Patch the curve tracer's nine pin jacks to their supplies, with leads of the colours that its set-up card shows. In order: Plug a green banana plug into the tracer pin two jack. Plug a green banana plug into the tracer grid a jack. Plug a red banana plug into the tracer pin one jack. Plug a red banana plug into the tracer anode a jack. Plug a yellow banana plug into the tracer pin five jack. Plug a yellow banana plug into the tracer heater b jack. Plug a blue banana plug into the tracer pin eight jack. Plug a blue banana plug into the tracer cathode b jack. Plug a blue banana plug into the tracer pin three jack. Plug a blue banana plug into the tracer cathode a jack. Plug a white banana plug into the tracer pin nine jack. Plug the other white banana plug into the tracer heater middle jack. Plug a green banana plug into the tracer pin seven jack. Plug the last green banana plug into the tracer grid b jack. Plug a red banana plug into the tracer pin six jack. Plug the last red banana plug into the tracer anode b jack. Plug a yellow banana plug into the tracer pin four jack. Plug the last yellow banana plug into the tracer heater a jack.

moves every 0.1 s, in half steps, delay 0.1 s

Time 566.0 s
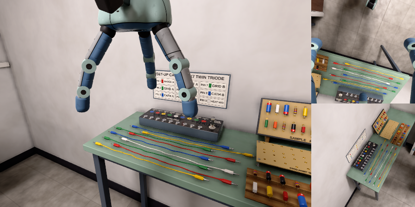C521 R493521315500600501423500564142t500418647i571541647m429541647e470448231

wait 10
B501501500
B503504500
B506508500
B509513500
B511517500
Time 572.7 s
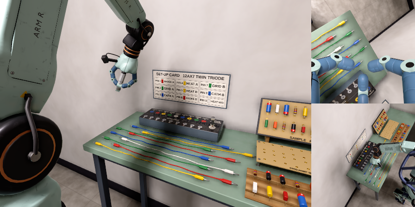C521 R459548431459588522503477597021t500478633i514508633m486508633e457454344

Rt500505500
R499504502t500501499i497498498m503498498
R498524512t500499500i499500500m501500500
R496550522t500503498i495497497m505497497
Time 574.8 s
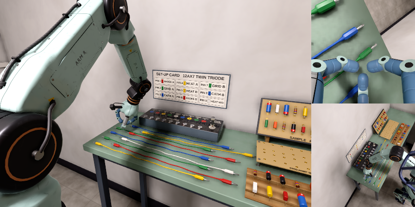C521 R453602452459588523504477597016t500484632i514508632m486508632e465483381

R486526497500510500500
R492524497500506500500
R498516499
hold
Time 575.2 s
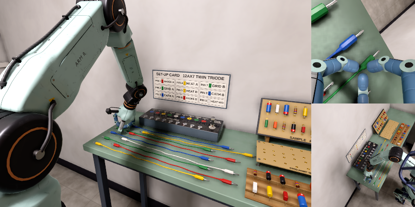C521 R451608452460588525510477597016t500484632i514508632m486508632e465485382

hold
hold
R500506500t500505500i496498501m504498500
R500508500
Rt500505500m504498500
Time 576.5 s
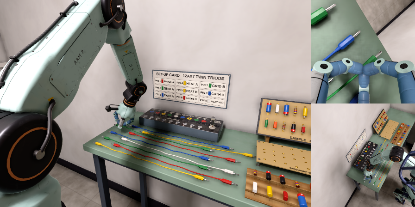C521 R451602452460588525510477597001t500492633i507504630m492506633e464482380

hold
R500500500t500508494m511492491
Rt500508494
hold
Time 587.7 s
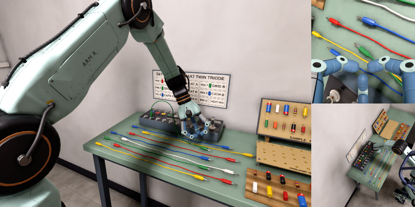C521 R541596411538588473429547552017t500484632i514508633m486508633e482484373

R509526480500488500500
R505536485500494500500
R503540492
R503540499
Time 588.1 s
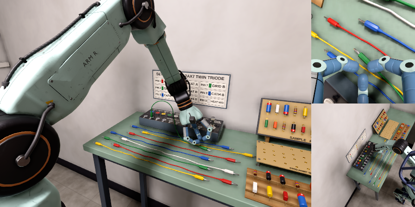C521 R543602408540588475425547547017t500484632i514508633m486508633e483485372

R500532500
R498520499
R498510499
hold
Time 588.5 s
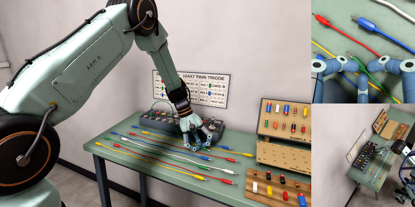C521 R543608408540588475425547547016t500484632i514507632m486507632e485488374

hold
Rm501502501
Rt500505501i496499501m505499501
hold
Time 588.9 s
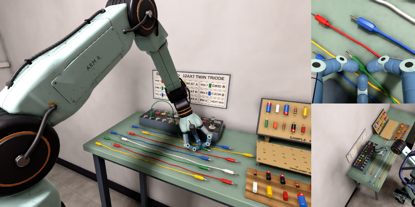C521 R543608407540588476425547547016t500483632i514507632m486507632e485488374

Rt500505500i496498500m505498500
Rt500505500i495498500m505497500
Ri495498500m500500499
Rt500504500i495498500
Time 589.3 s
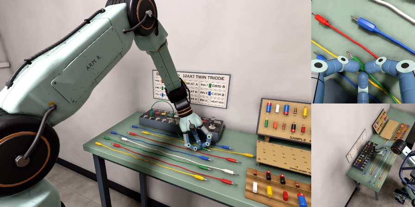C521 R543608408540588476425547547008t500486632i510505633m490505633e485488374

Rt500503501i499500499
hold
Rt500502502
hold
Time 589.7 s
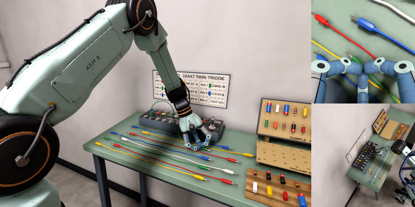C521 R543608407540588476425547547006t500490630i508505633m489506633e485488374

Rt500501503
Rt500501503
Rt500501503
Rt500501503
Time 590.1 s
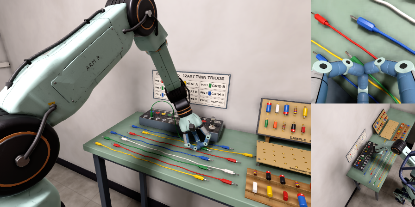C521 R542608408540588476425547547003t500494629i508505633m489506632e485488374

Rt500501503
Rt500501503
Rt500502502
Rt500504501
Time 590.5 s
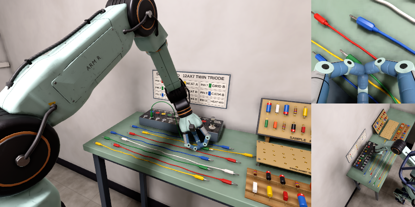C521 R542608408540588476425547547002t500495632i508505633m489505632e485488374

Rt500504501
R501500498t500501499i497498498m502499499
R501492498t500505496i491494494m508496495
R501482498t500508493i486491489m513493491
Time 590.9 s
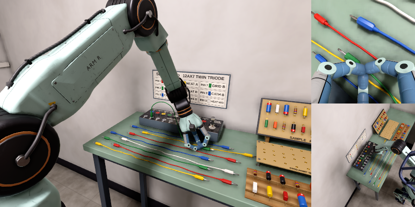C521 R543608408540589476425547547001t500497633i509506633m489506632e485488374

R500472500t500509493i486491488m513493491
R500466500m511493491
R500468500t500510493
R500480500t500509493
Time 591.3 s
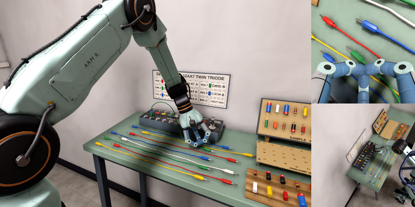C521 R543603407540588476425547547000t500497632i506506632m493505631e483485372

Rt500504496i493494494m505496496
Rt500500499i499498498m500500499
Rt500500499
Rm500500499
hold
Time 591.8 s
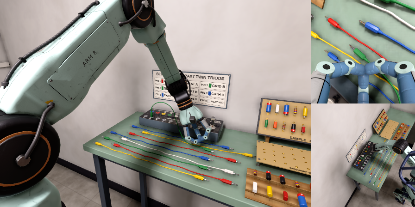C521 R543600407540588475425547547000t500496632i507506632m491506631e483483371

Rt500501499
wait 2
Rt500500499
Rt500496500i501500499m499501500
Rt500490501i506503500m496502501
Rt500488501i507504500m495503501
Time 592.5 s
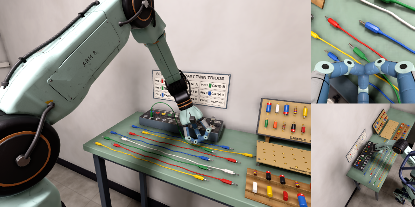C521 R543600407540588475425547547003t500493631i508506632m490506631e483483371

Rm496502501
hold
Rt500499501
Rt500501500
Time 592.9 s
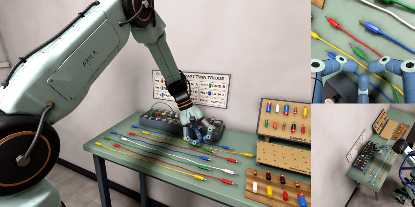C521 R543600407540588475425547547018t500483633i515509632m486508632e483483371

Rt500501500i500499500
hold
Rt500501500
R503504499
R509512493500498500500
R515522488500496500500
R517532487500494500500
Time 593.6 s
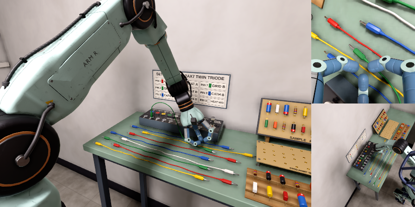C521 R544602406540588476424547546017t500484632i514509632m486508632e483484371

R515534488
R509528493
R503520499
hold
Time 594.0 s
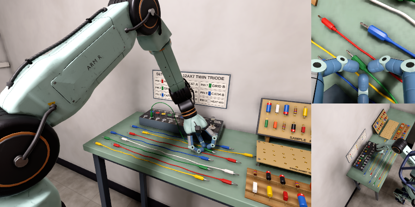C521 R547608405541588477424547544017t500484632i515508632m486508632e487488373

R500508500i499500501
Rm500500501
Rm500501502
Rt500504501i496498501m503499502
Rm504498501
Rt500504500i495498500m504498500
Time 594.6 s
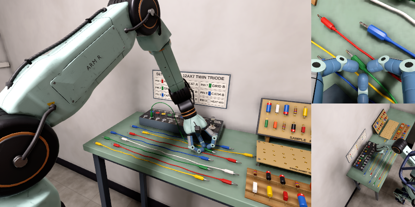C521 R546608405541588477424547544015t500483632i513507633m487507633e487488373

R500510500t500504500i495498500m505498500
Rt500504500i499500500m505498500
Ri499500499m505498500
Rt500502499i495498497m503498497
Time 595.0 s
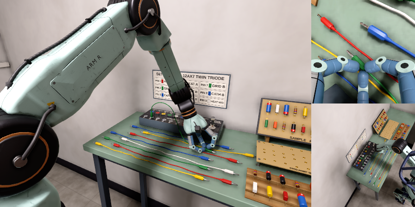C521 R547608405541588477424547544009t500485633i510505634m492505633e487488373

Rt500506497i489495493m508495493
Rt500508495i485492489m512493489
Rt500508496i485492488m514493488
Rt500505498i486494489
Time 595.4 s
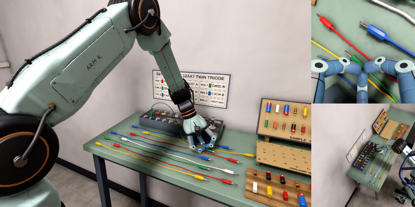C521 R546608405541588477424547544003t500490629i509503632m492502632e487488373

hold
R501502498i486495490
R501496498
R501488498
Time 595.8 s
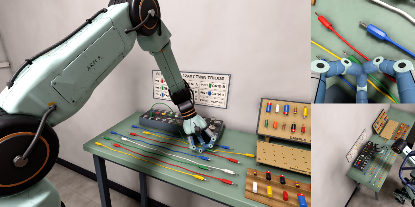C521 R546608405541588477424547544001t500491628i508502632m492502632e487488373

R501478498m514495490
R500470500t500503500i489497493m511497493
R499466502
R499470502
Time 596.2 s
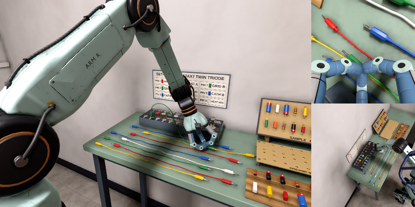C521 R547603404541588477424547544001t500491629i508502633m493502633e485484371

R500482500t500503499m512496492
hold
Ri488496492
hold
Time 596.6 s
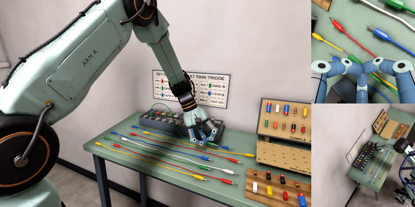C521 R547600404541588477423547544000t500491630i508502633m493502633e484483370

hold
R487480506501500503500t500504498
R473458511504502506500
R453438519514506514500m512495491
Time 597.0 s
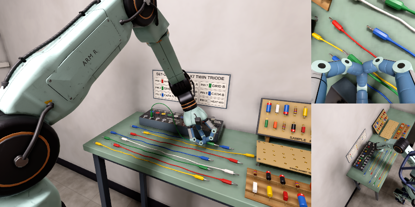C521 R545599405540589477423546544000t500491630i508502633m493502633e484482369

R438428524525510524500
R433432527531514531500t500505497i487495490m513494490
R432440529535516534500i485494489m515494489
R435452527536516534500t500507496i484493488m516493488
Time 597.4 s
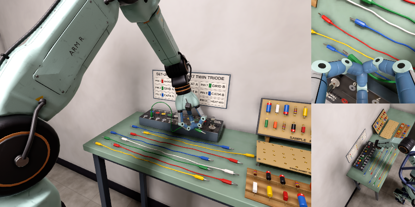C521 R533584410525596490421526556000t500492630i508502633m493502633e477471361

R436460524538516535500
R442464519538516535500m516493487
R444468518538516537500i483493487
R445470516538514537500m517493487
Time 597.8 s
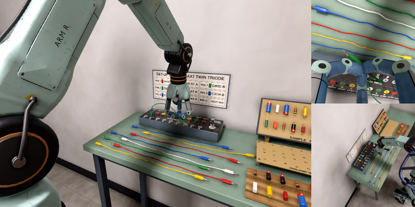C521 R516574416497598519428485567000t500492631i508502634m493502634e472462350

R448472515538514535500
R449474518538516535500t500508495
R449476524538516535500m517493486
R460478539538516535500
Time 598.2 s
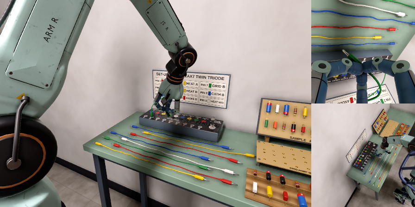C521 R505569420478588542441454566000t500492631i508501634m493502634e471459345

R477482553538516535500i483493486
R506488572538516535500
R530494587535514534500
R544500595525510524500
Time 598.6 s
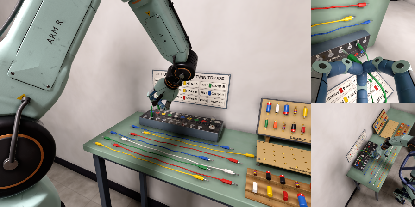C521 R501564434464562570467422553000t500492631i508501634m493502634e479466351

R549504599517506512500
R549514601
R544528597
R532550571
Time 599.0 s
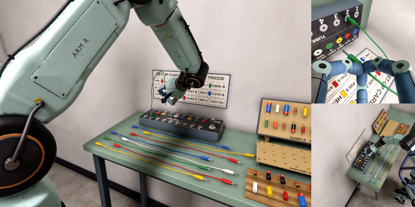C521 R510565456461552576476414546000t500492631i508501634m493502634e488479362

R518566545
R510560520
R504544506
R500524500t500507496i485494488m515494488
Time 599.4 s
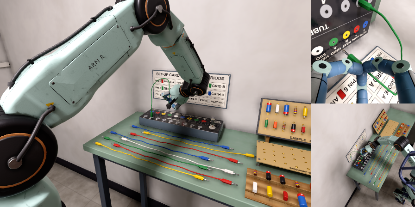C521 R514576464461552576476414546000t500492631i508501634m493502634e492488368

Rt500505497i487495490m513495490
hold
hold
R500510500497502501500
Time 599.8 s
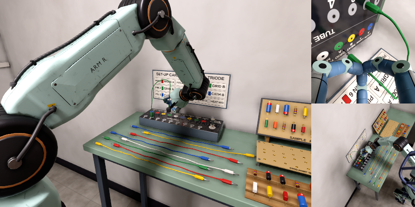C521 R514579465461551576476414546000t500492631i508502634m493502634e493490369

R499520502495502502500
R499520508
R502514513
R502510511
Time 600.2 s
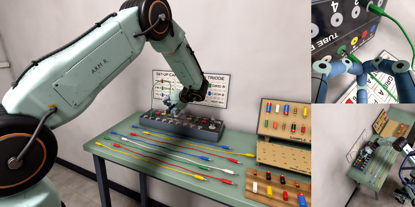C521 R514582465461553576478415548000t500492631i508502634m493502634e493492370

R501508509
R501506509500502500500
R501506509
R501506504
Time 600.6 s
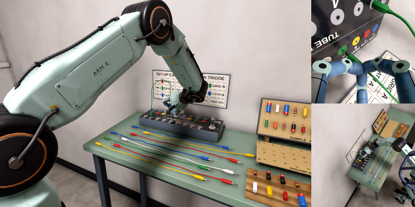C521 R514584468462553576478415548000t500492631i508502634m493502634e494494371

R501504498
R501504496
R499506496
hold
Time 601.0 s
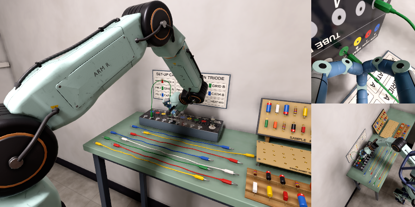C521 R514585468462553576478415548000t500492631i508502634m493502634e494495372

Rt500506496i486495489m514494489
Ri485494488m515493488
Rt500507495i483493487m517493487
R500502500496500499500t500510493i481492483m519491483
R499502502476498489500t500513490i476489477m523489477
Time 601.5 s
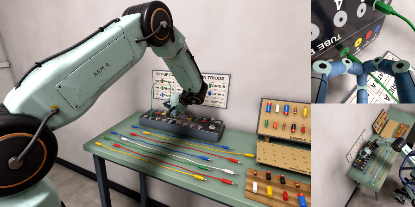C521 R514585467462553576478415548000t500492631i508502634m493502634e494495372

R497500501456498480500t500514489i476489476m524488476
R497498501449498475500t500512491i477489479m523489479
R499498502448498473500t500509493i480492484m519491484
R501498503448498473500t500510492i479491482m520490482
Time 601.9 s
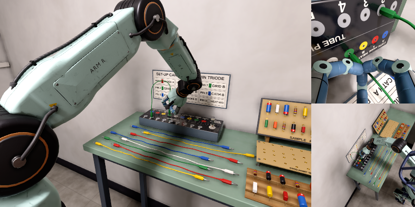C521 R514586467469575559468434567000t500492631i508502634m493502634e489491373

R501500503450498473500
R502508501468500482500t500512491i478490480m522490480
R500516500t500510492i480491482m520491482
R498522499t500512491i478490480m522489480
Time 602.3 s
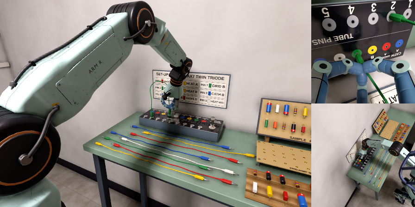C521 R514586467484594531458465584000t500492632i508502634m493502634e483493379

R498526499t500513489i476489477m524488477
R498532499t500514488i475488476m524488476
R498532499
R499528497
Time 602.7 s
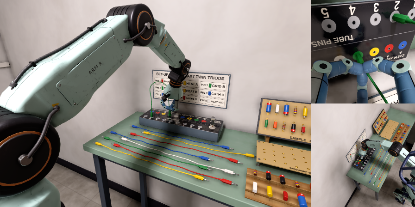C521 R514588468485594531458465584000t500492631i508502634m493502634e483494380

Ri475488477
Rt500514489
hold
R499526497m524488477
R498514499t500509493i482492484m518491484
R500502500t500499498i495499494m504499494
R501496498t500492501i505505499m494505499
